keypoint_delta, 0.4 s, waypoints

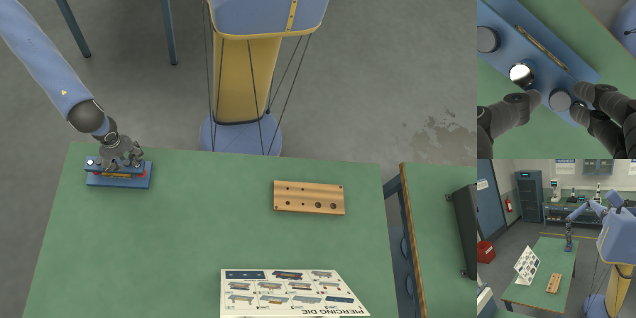R -324 1185 494, 2 100 1, 82 -2 57, 33, tips 0 -28 177, 15 28 178, -15 27 178. Base. Camera 1323, 7 91 40, 100 -7 0

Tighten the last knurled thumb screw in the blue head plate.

R503501501508500494486501505t500500500i500499500m500499500 B500500500
